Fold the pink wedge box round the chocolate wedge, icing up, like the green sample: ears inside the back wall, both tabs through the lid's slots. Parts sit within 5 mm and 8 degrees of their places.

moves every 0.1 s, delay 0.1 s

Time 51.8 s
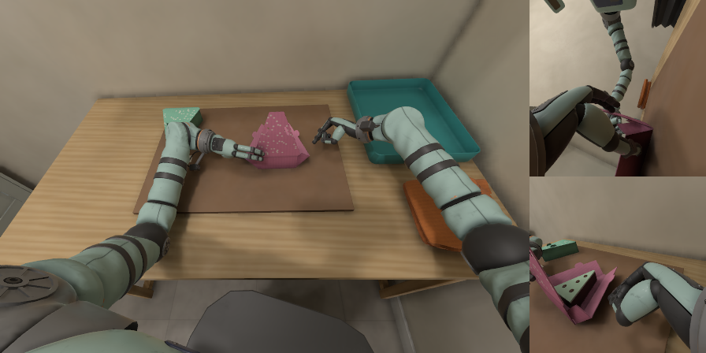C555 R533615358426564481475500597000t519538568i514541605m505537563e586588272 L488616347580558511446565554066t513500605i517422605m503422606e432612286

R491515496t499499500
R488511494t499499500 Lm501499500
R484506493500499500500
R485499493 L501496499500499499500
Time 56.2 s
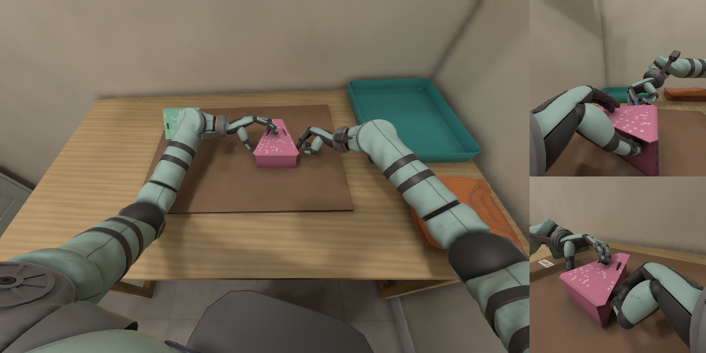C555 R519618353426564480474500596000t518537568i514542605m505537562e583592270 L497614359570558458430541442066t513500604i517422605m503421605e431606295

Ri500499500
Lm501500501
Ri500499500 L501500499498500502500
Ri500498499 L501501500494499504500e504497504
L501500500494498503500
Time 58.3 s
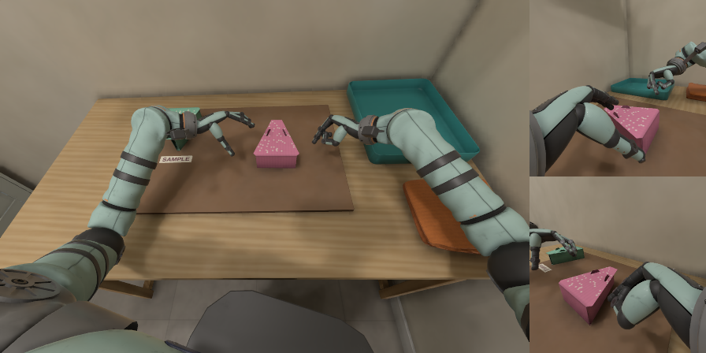C555 R531605349429569490475488596000t518537568i515540604m505537562e595590265 L481601351570568478447528420080t513507604i517414605m503414605e411608282

R505481481508500497500i500499500 L491486478501483504500e489506476
R504481481508500497500i500501500 L492486479501484505500e490503479
R503481481508500498500 L492487479500484505500e492502483
R501487487506500499500 L495491485500488503500e495502489
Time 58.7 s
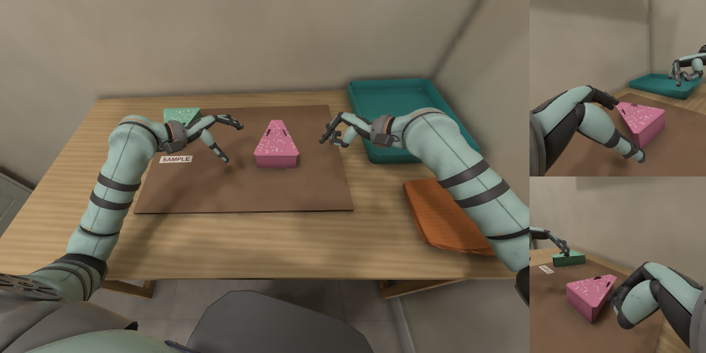C555 R533597342432573500475478594000t518537568i515539604m505537562e602590259 L477596342569573497468526409080t513507604i517414605m503414605e405610271

R501494494i500501501 Le499501497
L500498499
R500499500500500500500
hold
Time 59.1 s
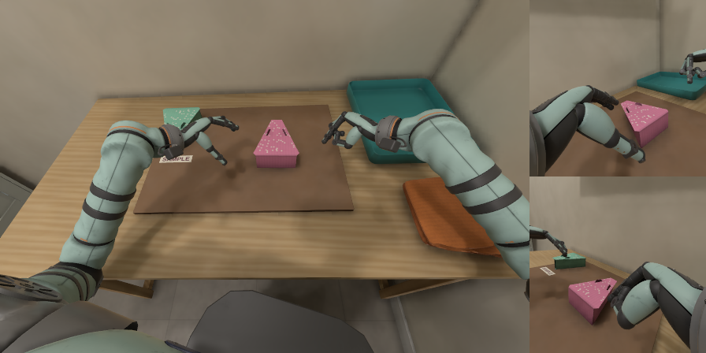C555 R533594340433574502475474593000t518537568i515539604m505537562e604590257 L476594340567574502475526407080t513507604i517414605m503414605e403610268

Ri499501500
hold
Ri499502501 L500499499
Rt500500509i499510503m500500505
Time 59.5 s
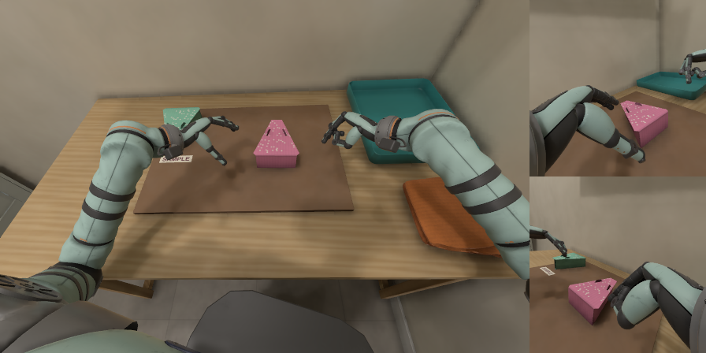C555 R533594340433574502475474593000t518537568i514540604m505537562e604590257 L476594340567574502474526407080t513507604i517414605m503414605e403610268

Rt498490528i500527504m499506522
Rt496468536i501537501m498526538
Rt496457526i503534498m498547536
Rt497463510i504525496m499543520
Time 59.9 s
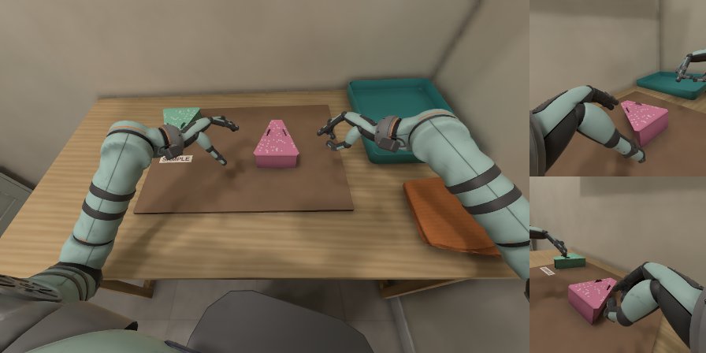C555 R533594340433574502475474593026t515520600i514570608m504549594e604590256 L476594340567574502474526407080t513507604i517414605m503414605e403610268

Rt499478499m500529505
Rm501514499
hold
Rm500503500
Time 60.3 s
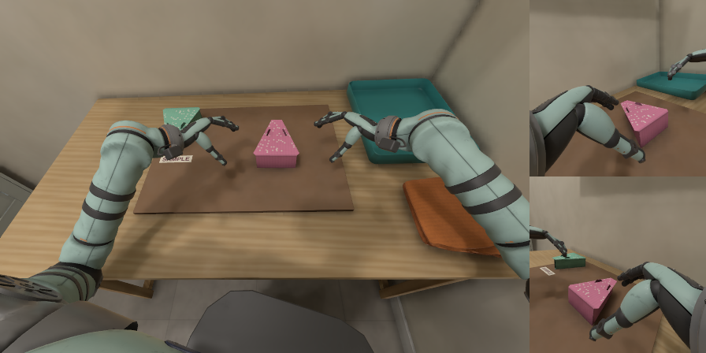C555 R533594340433574502475474593081t513491603i518588605m503588605e604590256 L476594340567574502474526407080t513507604i517414605m503414605e403610268

hold
hold
hold
hold
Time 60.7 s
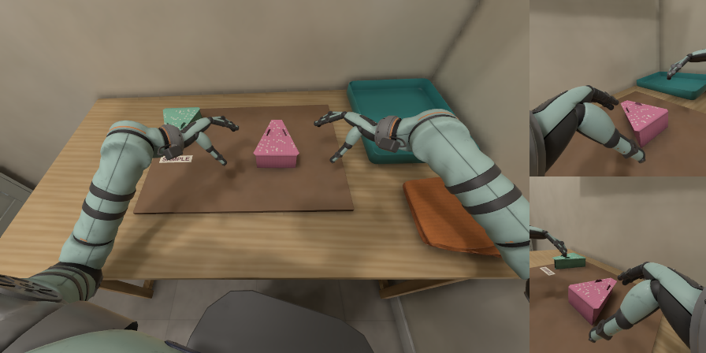C555 R533594340433574502475474593081t513490603i518589604m503590605e604590256 L476594340567574502474526407080t513507604i517414605m503414605e403610268

hold
hold
hold
hold
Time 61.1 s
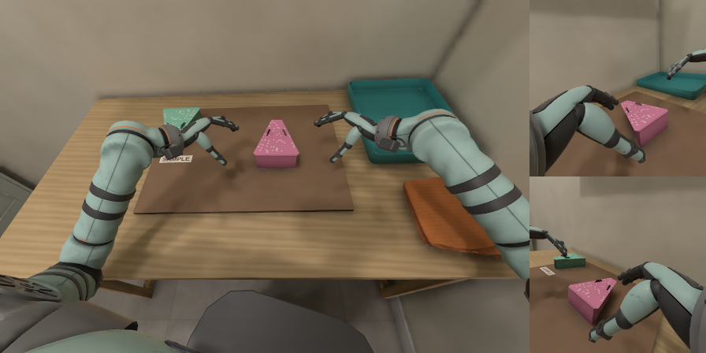C555 R533594340433574502475474593081t513490603i518589604m503590605e604590256 L476594340567574502474526407080t513507604i517414605m503414605e403610268

done
